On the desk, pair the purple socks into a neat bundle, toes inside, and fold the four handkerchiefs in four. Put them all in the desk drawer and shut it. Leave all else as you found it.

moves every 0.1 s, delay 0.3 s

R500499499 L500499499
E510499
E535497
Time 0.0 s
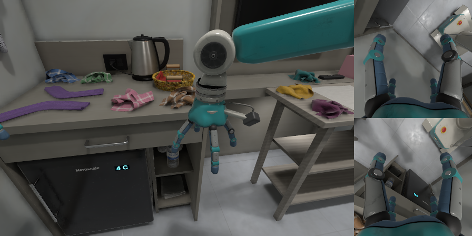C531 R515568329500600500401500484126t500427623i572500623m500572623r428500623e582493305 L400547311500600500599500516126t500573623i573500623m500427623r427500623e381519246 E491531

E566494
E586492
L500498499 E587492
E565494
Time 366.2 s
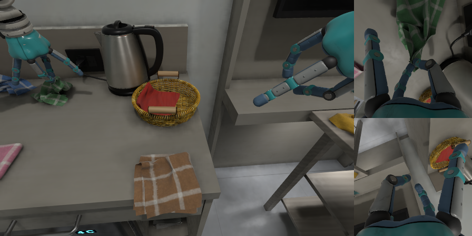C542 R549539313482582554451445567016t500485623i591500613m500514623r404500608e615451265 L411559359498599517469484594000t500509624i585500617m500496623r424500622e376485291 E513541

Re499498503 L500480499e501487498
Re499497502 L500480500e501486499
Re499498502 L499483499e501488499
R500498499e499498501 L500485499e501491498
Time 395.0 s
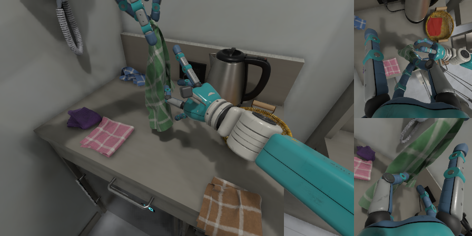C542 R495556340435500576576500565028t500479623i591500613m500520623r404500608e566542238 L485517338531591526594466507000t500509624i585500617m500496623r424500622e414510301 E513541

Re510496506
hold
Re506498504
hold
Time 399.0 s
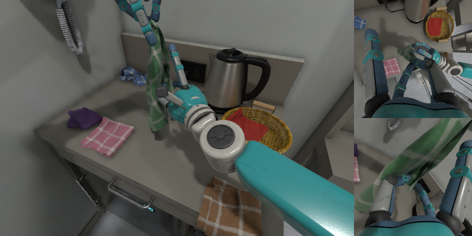C542 R493556342456500590590500544016t500486623i596500608m500514623r404500608e561542238 L485517338531591526594466507000t500509624i585500617m500496623r424500622e414510301 E513541

hold
Rt500505500m500495500
Rt500505500m500494500
Rt500505500m500495500
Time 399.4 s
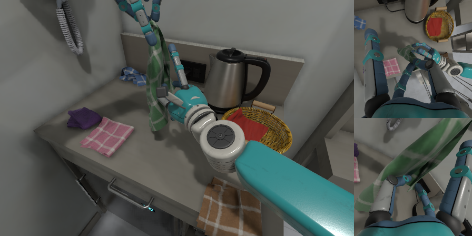C542 R493556342456500590590500544012t500488623i596500608m500513623r404500608e561542238 L485517338531591526594466507000t500509624i585500617m500496623r424500622e414510301 E513541

Rt500505500m500494500
Rt500505500m500493502
Rt500506500m500492501
Rt500507499m500491499
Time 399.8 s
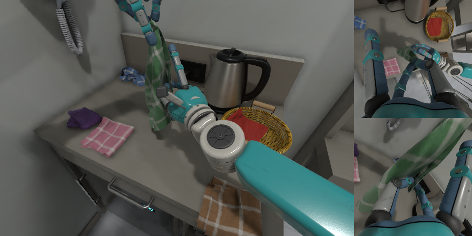C542 R493556342456500590590500544000t500494623i596500608m500507624r404500608e561542238 L485517338531591526594466507000t500509624i585500617m500496623r424500622e414510301 E513541

Rt500509495i499500501m500483492r501500501
Rt500516489i495500504m500471484r504500504
Rt500522485m500463476r505500504
Ri495500504r505500504
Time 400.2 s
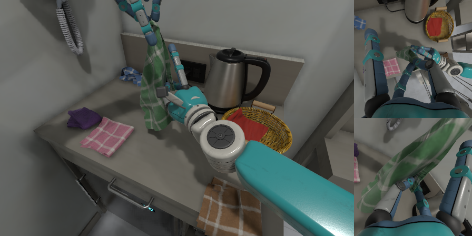C542 R493556342456500590590500544000t500495626i596500608m500507628r404500608e561542238 L485517338531591526594466507000t500509624i585500617m500496623r424500622e414510301 E513541

Ri495500504r505500504
Ri495500504r505500504
Ri494500504r505500504
Ri494500504r506500504
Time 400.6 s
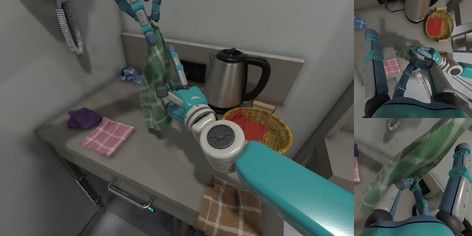C542 R493556342456500590590500544000t500494626i591500612m500505627r409500612e561542238 L485517338531591526594466507000t500509624i585500617m500496623r424500622e414510301 E513541

Ri494500504r506500504
Ri494500503
Ri495500503r504500502
Ri496500502
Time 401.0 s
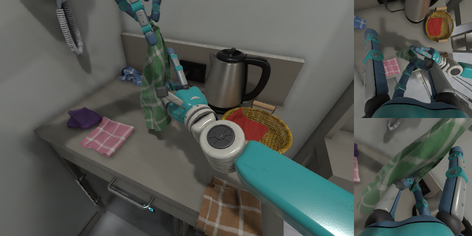C542 R493556342456500590590500544000t500494626i586500617m500505627r413500616e561542238 L485517338531591526594466507000t500509624i585500617m500496623r424500622e414510301 E513541

Ri496500502r502500501
Rr503500502
Rr504500502
Ri498500501r502500501
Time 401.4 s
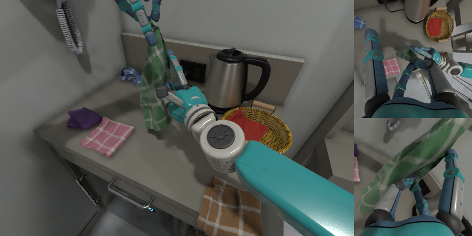C542 R493556342456500590590500544000t500494626i579500621m500505627r419500620e561542238 L485517338531591526594466507000t500509624i585500617m500496623r424500622e414510301 E513541

hold
Rr501500500
R501499499500499500500 L499498499501501500500
R501498498500497499500 L499498499501503500500
R501497498499495499500r502500501 L499498499502505501500
R501497499499493500500 L499498499503508502500
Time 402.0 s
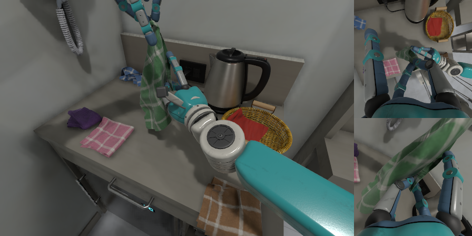C542 R493556342456500590590500544000t500494626i576500622m500505627r422500621e561542238 L485517338531591526594466507000t500509624i585500617m500496623r424500622e414510301 E513541

R502497498499491499500 L499498498504510502500
R503498498499490499500 L499498499505511502500
R503498498499490499500 L498498499505511502500
R503497498498490499500 L498497499504511503500
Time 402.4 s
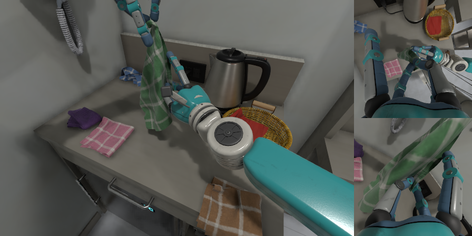C542 R493556342450501587587500550000t500494626i576500622m500505627r424500622e565541240 L485517338532591526595467499000t500509624i585500617m500496623r424500622e413509301 E513541

R502497497497491498500 L499497498504511503500
R502497497496492496500 L498497498504511503500
R501496497495493494500e495510487 L497498498504512502500
R501495497495493494500e486516481 L495497498504512501500
